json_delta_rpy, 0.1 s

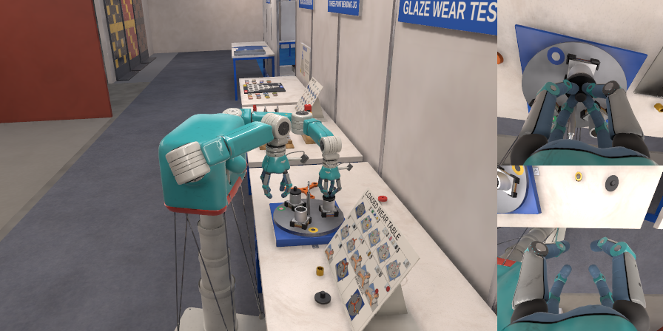R 346 -334 334, -1 0 -100, -48 -88 0, 44, tips 0 -29 123, 29 0 123, 0 29 123, -29 0 123. L 496 55 143, 0 1 -100, 95 -31 0, 11, tips 0 13 121, 12 0 120, 0 -11 121, -12 0 121. Base. Camera 545 -1454 897, -23 90 -38, 97 23 -4

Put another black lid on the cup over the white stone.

{"left": {"position": {"x": -0.4, "y": 0.2, "z": -1.5}, "grip": 0.00}}
